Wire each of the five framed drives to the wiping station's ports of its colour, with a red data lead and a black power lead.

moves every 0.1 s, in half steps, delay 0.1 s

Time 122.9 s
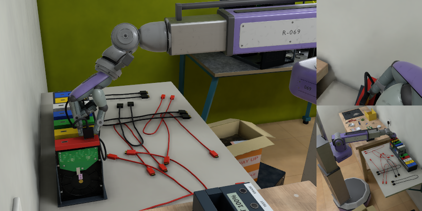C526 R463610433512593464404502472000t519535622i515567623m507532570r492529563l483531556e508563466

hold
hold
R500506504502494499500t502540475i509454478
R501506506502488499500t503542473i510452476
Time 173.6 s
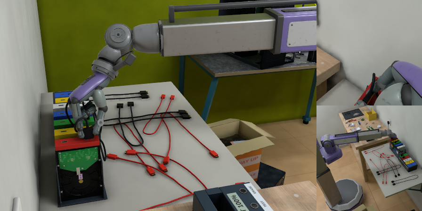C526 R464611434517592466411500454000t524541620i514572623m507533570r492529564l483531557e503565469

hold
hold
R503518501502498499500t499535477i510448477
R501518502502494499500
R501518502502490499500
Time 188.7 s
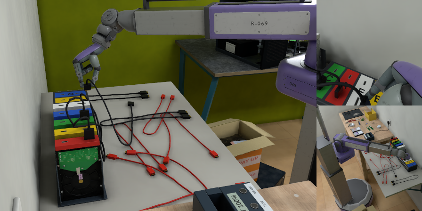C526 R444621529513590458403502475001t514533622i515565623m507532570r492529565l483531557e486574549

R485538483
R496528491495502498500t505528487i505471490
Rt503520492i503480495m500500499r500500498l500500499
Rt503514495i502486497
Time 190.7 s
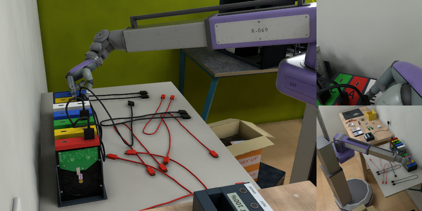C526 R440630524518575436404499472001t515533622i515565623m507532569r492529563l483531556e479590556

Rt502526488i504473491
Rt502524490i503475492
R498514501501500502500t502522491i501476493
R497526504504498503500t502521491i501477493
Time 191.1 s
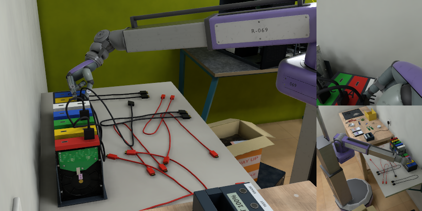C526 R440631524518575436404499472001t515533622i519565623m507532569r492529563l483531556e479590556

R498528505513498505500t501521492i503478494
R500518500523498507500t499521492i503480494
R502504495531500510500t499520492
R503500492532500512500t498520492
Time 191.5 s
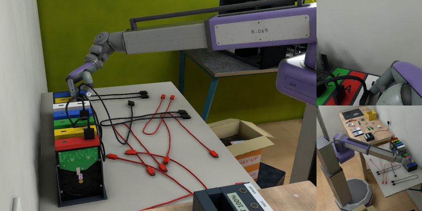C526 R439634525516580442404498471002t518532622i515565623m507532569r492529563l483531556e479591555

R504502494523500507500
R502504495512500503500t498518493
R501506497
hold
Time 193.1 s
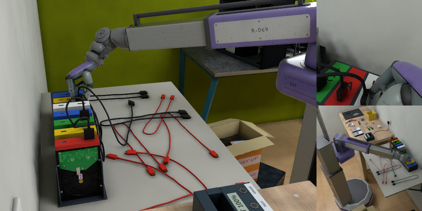C526 R439634524511588455404498471000t515535621i515567623m507532570r492529564l483531557e481587548

R504510500
hold
R499510498
R498512496t502529485
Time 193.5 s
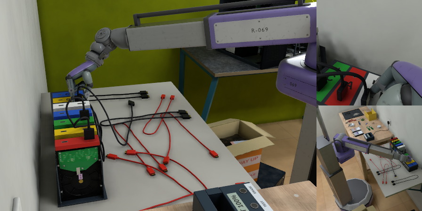C526 R439634524511588455404498472000t515536621i515568623m507532570r492529564l483531557e481587548

R498512496
hold
R504514500
R507514501
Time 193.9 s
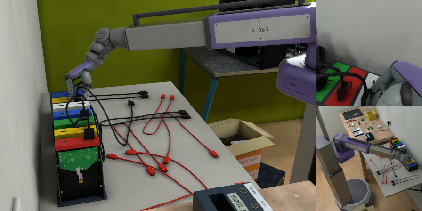C526 R438634524511588455404498472000t516536621i515568623m507532570r492529564l483531557e481587548

hold
R506514499t505531482i508459483
hold
R506514499
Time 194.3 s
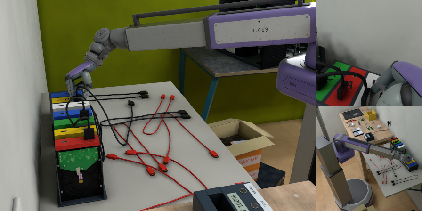C526 R438634524511588455404497472000t516537620i515569623m507532570r492529564l483531557e481587548

hold
hold
hold
hold
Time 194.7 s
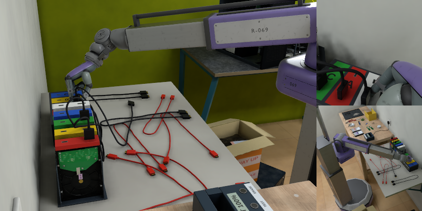C526 R438634524511588455404497472000t517538620i515570623m507532570r492529564l483531557e481587548

hold
hold
hold
R508512503t503530482i508456482
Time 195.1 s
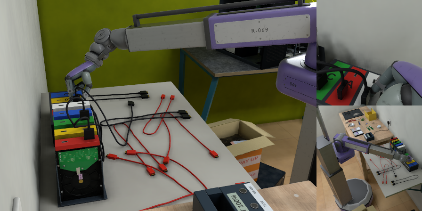C526 R438634524511588454404497472000t517538620i515570623m507532570r492529564l483531557e481587548

hold
R509512505503496496500
R508512503503492496500t503530483
R508512503501488497500
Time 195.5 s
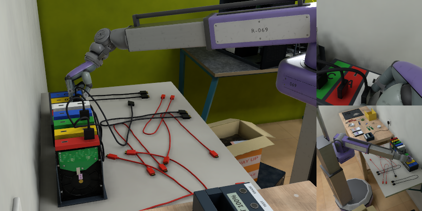C526 R438634524511589455405497470000t518539619i515571623m507532570r492529564l483531557e481587549

hold
hold
R509512500503506496500
R511514499503512496500
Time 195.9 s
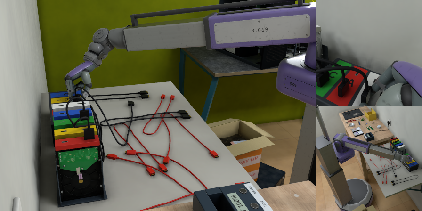C526 R438634524513588455406497467000t518540619i515572623m507532570r492529564l483531557e479587550

R512514501503514496500
R512514501501512497500
R509514500501508497500
hold
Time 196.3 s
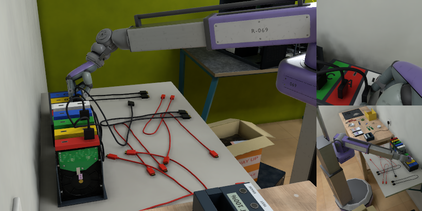C526 R438634524509588454403497475000t518541619i516573623m507532570r492529564l483531557e482587548

R507514501503494496500
R507514501504486498500
R505514502503484496500
R507514501503486496500
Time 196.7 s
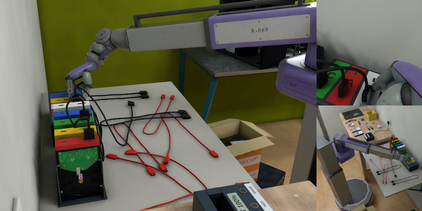C526 R438634524510589455404497471000t518542619i515574623m507532570r492529564l483531557e482587548

R509514500503496496500
R509514500501504497500
hold
R510514502
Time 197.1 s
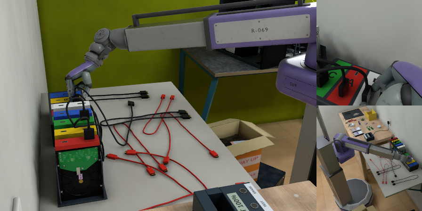C526 R438634524511588455405497470000t518542619i515574623m507532570r492529564l483531557e481587549

R510514502503500496500
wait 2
R507510501t501523487i506456485
R506508499t501520489i506458487
R504506500t500518490i505461488
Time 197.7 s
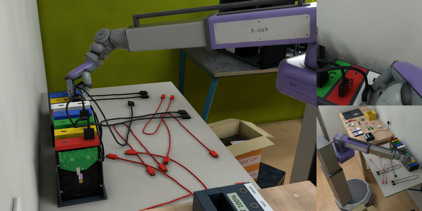C526 R438634524511588455404497471000t518542619i516574623m507532570r492529564l483531557e481587549

R504504500t501517491i505463490
R502502499i505464490
R499498498t500517491i505466491
R499494498i505468492
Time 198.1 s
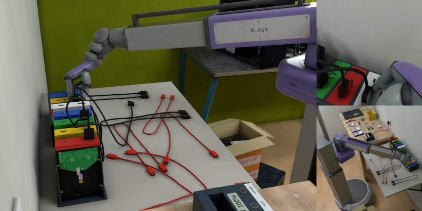C526 R438634524512589455405497470000t518540620i514573623m507532570r492529564l483531557e480587549

R500488500i505470493
R503484501i504472493
R502482499t501514495i503482497m500500499l501500500
R501488497t500508497i501489498
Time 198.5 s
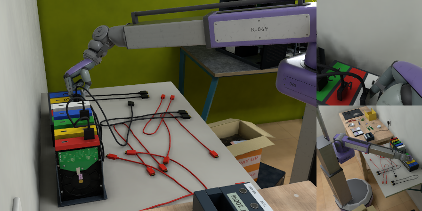C526 R437632524512589455405498470000t516536621i515568623m507532570r492529564l483531557e480585548

Rt501511496
hold
hold
hold
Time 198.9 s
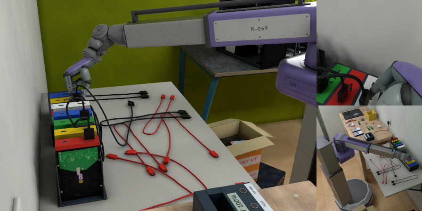C526 R437631524512589456405498470001t516534621i515568623m507532569r492529564l483531556e480584548

hold
hold
hold
hold
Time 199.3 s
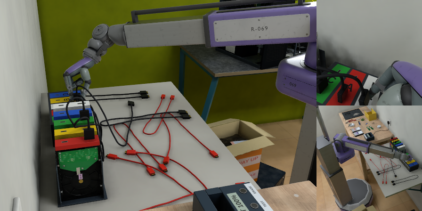C526 R437631524512589456405498470001t516534621i515568623m507532569r492529564l483531556e480584548

hold
R511476510510502502500
R524458522522504505500t502513495i501491499
R539458535541508507500
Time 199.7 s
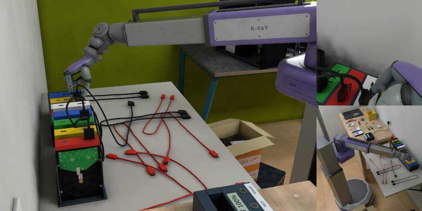C526 R438630525512589457404499470001t516534621i515568623m507532569r492529564l483531556e480583548

R548480541555510509500t503515494i501490498m500500501
R553498548565510511500t503518493i502488498
R556514549567510511500t503520491i502485497
R555526551567512511500t503521490i503481496
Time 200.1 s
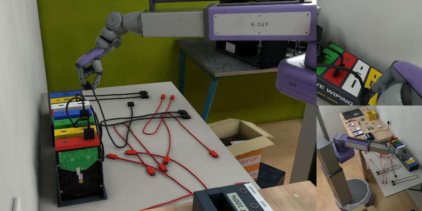C526 R447626535504600494403502477000t517536621i515569623m507532570r492529564l483531556e493572540

R556536553568512512500t502522489i503478495
R556546553568512512500t503523488i504475494
R556552553568512512500t502523488
R552562550565510511500t502522489
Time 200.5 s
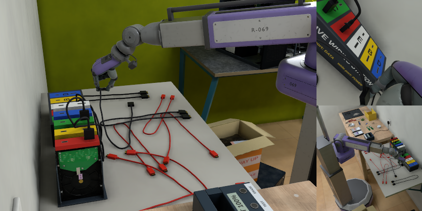C526 R458633547498593537401503487000t519537620i515570623m507532570r492529564l483531556e508578529

R548566546560508510500t501521490
R541570540550508507500
R532568531538506506500
R523562520522502505500t501522489
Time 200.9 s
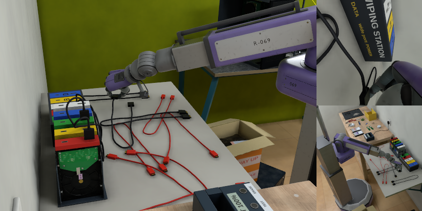C526 R467645557496573568400501494000t519537620i515570623m507532570r492529564l483531556e518594521

R514550511510500502500
R507530506t501520490i503478495
Rt500515493i502483497m500500499
Rt499510496i501488498
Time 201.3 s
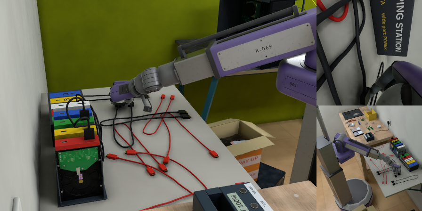C526 R469653560495568573400500494000t518537620i515570623m507532570r492529564l483531556e521606520

R500500500
hold
hold
R502502499t500509497i502490499
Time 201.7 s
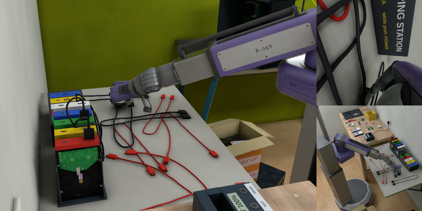C526 R469653560496568573400500494000t517536620i515570623m507532569r492529564l483531556e520606521

R502504499t500504499i501496500r500500499
R502504499t501500500i500499500r500501500
Rt501499500i499500500r499500500
Ri500501500r499500500
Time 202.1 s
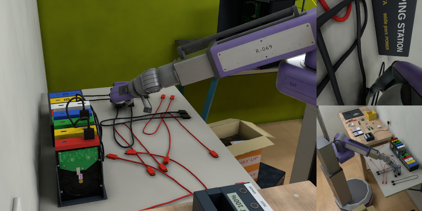C526 R469654560496568573400500494001t516536621i515571623m507532569r492529564l483531556e520606520

Rt502498500r500500499
Rt502496500i500502500r500500499
R503498501t502490501i500505500m500500503r500500503l500500502
R503484496t501484502i500506500m500501506r499501507l500500508
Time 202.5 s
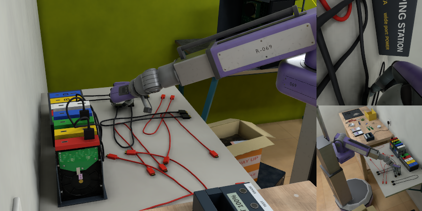C526 R469654560496568573400500494003t516535620i515574623m507532569r492529564l483531556e520606520

R502468490t500483502i500503500m499502512r499501506l500500506
R500458487t499491501i500499500m499502508l500501509
R500458487t499499501i500497500r500501503
R500472491t499503500i500496500m500501503r500501503
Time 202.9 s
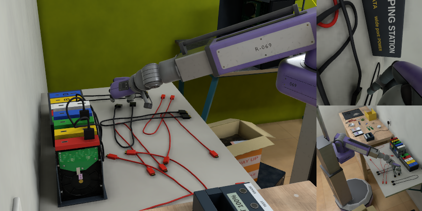C526 R469648558496568573400500494022t516519622i515577623m507534580r491530572l482531564e521602519

Rm500501503r500501503l500502504
Rm500501503r500501503l500501502
Rm500501503l500501502
Rm500501503r500500502l500501502
R497496499493510499500t500502500i500495500m500501503
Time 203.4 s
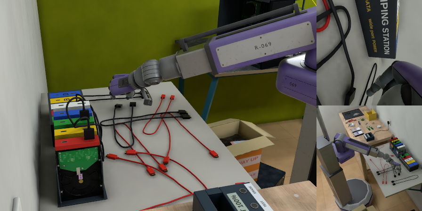C526 R469646557496568573400500494018t515521622i515574623m507535583r492531576l482532568e521599518

R489490496478524499500t500504500l501500502
R484492494469532499500t500503499i500493499l501500501
R483502492466534498500t501510498i502487498m500499498r500499497l501499498
R488508493475526498500t500502500i500501500m500500501r499500500l500500501
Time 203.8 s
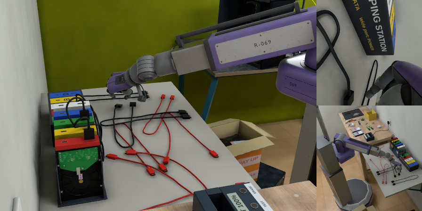C526 R468645557503575567400500504014t515524622i515569623m507536586r492531578l482532570e516596519

R491504495487512500500l500500501
R499500498i499507501r500500501
hold
R502500499500500500500
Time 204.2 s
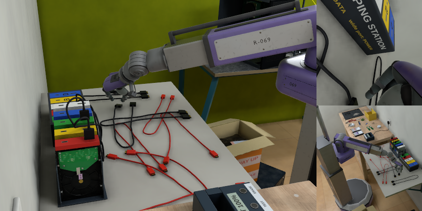C526 R466646555512583554402502518010t515527622i515568623m507536587r491531578l481532570e511594520

R501502502
R502514504498500501500
R503528507
R503530507
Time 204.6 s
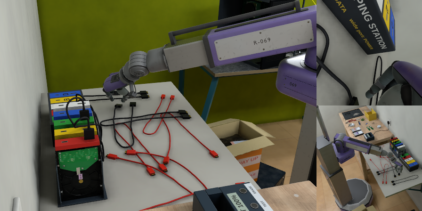C526 R466647555512583554402502518011t515527622i515569623m507536587r492531578l482532571e511595520

R502524504
R502516499
R502512499
R500506500
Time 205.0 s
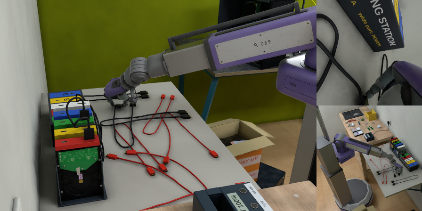C526 R467653556511584553402502518011t515527622i515569623m507536587r492531578l482532571e512599521

R500504500
hold
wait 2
Rt501503500i501495499
Rt501504500i501493499
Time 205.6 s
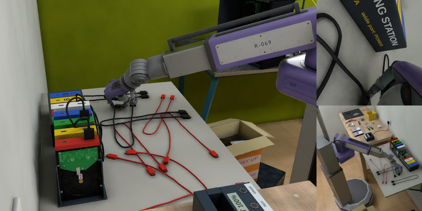C526 R467654556511584553402502518011t514527622i515569623m507536587r492531578l482532571e511600521

Ri501495499
Rt501504500i500499500
Rt501502499i500502500
Rt502508498i501496499m500499497r500500497l501500498
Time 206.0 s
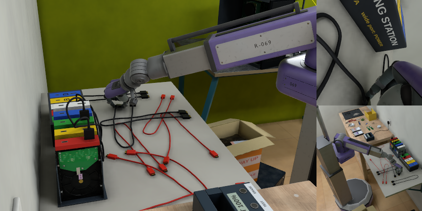C526 R467654556511584553402502518008t514528622i515566622m507536587r492531578l482532571e511600521

Rt503513496i502489498m500498496r500499496l502499496
Rt502513496i502487497m500498496r500499496
Rm500498496r500499496l502499496
Rm500498496r500499496l502500496
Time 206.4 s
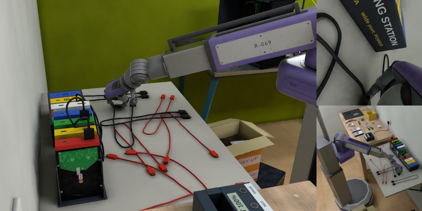C526 R467654556511584553402502518004t514531621i516565622m507534583r492530574l483531566e511600521

R502500499m500498496r500499496l501499496
R502494499m500499496r500499496l501499496
R500486500i502487497m500499496r500499496l501499496
R500476500t501509497i501490498m500499496r500499496
R500466500t501505499i501495499m500499496r500499496
